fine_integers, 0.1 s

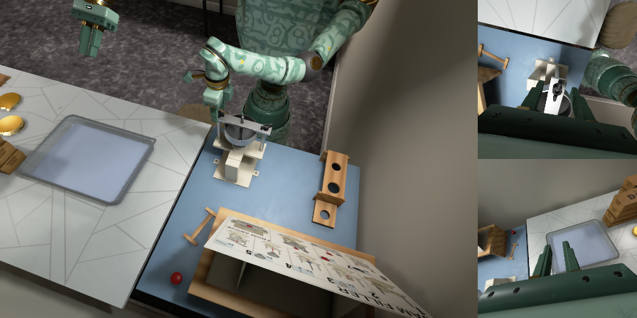R 617 -409 435, 76 3 -65, 3 -100 -1, 22. L 529 -48 276, 0 1 -100, -100 -9 0, 52. Base. Camera 1012 208 875, -49 -17 -85, -41 91 5
61713,-40912,43505,-28336,-341,-13120,2201,52901,-4821,27577,-23168,21118,100,5167,0,0,0

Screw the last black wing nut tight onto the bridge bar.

61716,-40917,43511,-28337,-341,-13122,2202,52929,-4719,27525,-24312,19801,114,5167,-3,4,2
